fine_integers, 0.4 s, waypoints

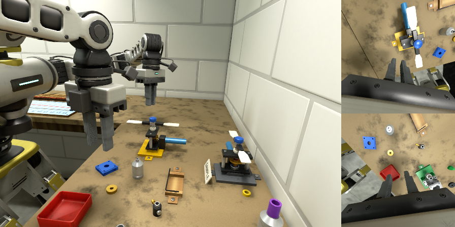R 393 -189 1021, 0 0 -100, 91 -41 0, 32. L 443 155 1010, -1 -8 -100, -53 -84 7, 13. Base. Camera 553 -536 1210, -5 94 -33, 100 6 3
39320,-18869,102071,-26347,-17099,42,3202,44317,15522,101042,29427,-8482,132,1291,0,0,0

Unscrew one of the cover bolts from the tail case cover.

39316,-18855,102029,-26210,-17297,13,3202,46573,12751,100980,28709,-10346,426,1291,-30,2,-2
